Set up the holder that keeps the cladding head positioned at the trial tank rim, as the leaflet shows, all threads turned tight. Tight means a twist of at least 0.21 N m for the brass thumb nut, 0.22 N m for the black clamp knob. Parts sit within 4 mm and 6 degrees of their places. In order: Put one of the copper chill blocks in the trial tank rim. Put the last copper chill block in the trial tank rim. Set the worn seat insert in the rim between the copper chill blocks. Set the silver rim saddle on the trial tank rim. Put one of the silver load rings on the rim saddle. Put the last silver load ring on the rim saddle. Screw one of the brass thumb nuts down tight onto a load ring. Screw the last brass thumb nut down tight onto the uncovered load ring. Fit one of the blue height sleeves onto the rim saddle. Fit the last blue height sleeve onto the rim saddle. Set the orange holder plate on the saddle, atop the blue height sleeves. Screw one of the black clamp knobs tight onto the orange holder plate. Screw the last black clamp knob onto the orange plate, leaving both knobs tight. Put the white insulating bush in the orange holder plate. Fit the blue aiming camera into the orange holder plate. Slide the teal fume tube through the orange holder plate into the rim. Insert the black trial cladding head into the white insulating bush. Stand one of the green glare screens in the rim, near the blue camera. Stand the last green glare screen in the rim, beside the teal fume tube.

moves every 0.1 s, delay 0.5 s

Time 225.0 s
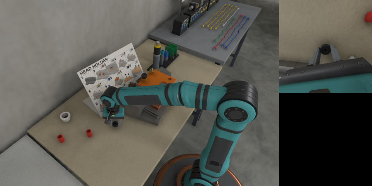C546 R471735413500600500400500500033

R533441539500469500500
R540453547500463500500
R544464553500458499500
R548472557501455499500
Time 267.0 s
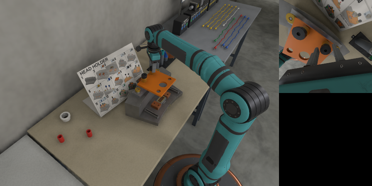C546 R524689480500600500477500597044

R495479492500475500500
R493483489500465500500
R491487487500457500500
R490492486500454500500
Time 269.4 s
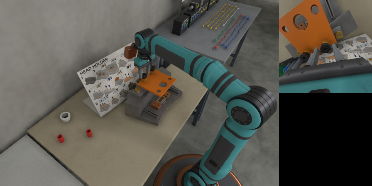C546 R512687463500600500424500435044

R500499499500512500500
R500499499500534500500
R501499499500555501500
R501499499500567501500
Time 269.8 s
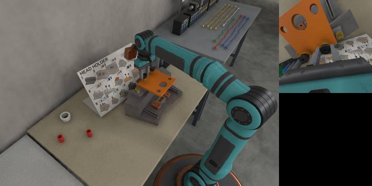C546 R512688463500600500423501436033

R501499499500570500500
R500499499500570500500
R500499499500570500500
R500499499500570500500
R500499499500570500500
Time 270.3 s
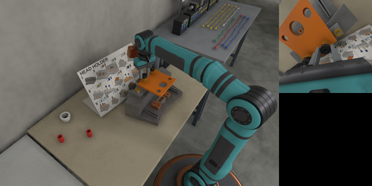C546 R512688463500600500408500461034

R500499500500570500500
R500499500500558500500
R500499500500536500500
hold
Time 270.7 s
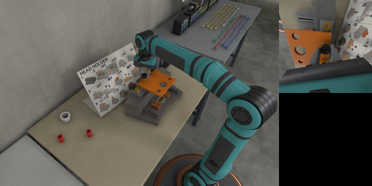C546 R512688463500600500409500541034

hold
hold
hold
R500499500500501500510
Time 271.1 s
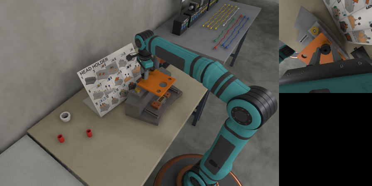C546 R512688463500600500464500593034

hold
hold
hold
R501497499
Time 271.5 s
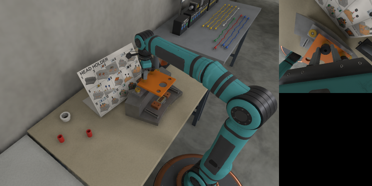C546 R512688463500600500477500597033

R501492499
R499483498
R489472495
R475464491
R455465485500501500500
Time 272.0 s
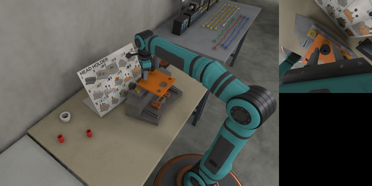C546 R512688463500600500478500598043

R439471480500501500511
R427481477
R422489475500501501519
R420496475500501501500
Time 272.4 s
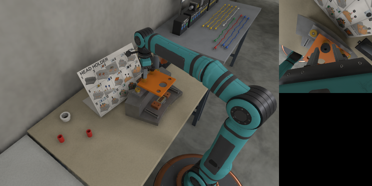C546 R511684462500600500478500598043

R421499474500501501509
R421501474
R421502474499501501500
R421502474
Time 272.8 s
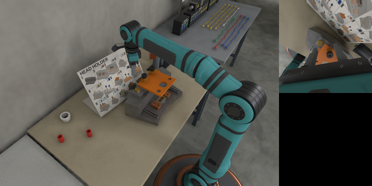C546 R492673457501600500479500598054

R421503475499501501500
R421504475500501501500
R421507475500501501503
R423514475
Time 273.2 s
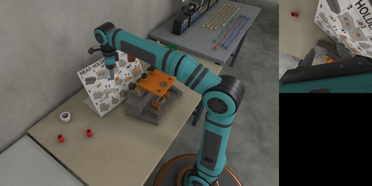C546 R465673448501600501481499598072

R425523476500501501500
R432536478
R440549480499501501500
R453562484
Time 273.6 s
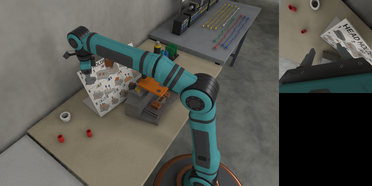C546 R437674440501600500482500598072

R465571488
R479576493
R488576496
R496569498
